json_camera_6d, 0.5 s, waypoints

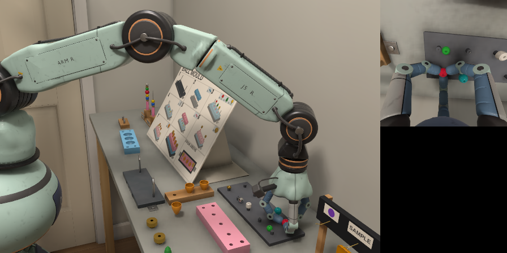R 219 227 818, -1 93 36, 4 -36 93, 13, tips 0 -15 132, 12 7 132, -13 7 132. Base. Camera 514, 1 -93 -35
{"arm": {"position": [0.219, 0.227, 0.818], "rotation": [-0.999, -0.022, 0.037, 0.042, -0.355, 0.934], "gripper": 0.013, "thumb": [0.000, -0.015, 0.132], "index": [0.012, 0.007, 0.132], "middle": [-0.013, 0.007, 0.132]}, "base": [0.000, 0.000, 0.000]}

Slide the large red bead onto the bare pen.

{"arm": {"position": [0.170, 0.155, 0.792], "rotation": [-0.999, -0.022, 0.037, 0.042, -0.355, 0.934], "gripper": 0.000, "thumb": [0.000, -0.011, 0.130], "index": [0.006, 0.003, 0.129], "middle": [-0.007, 0.004, 0.128]}, "base": [0.000, 0.000, 0.000]}
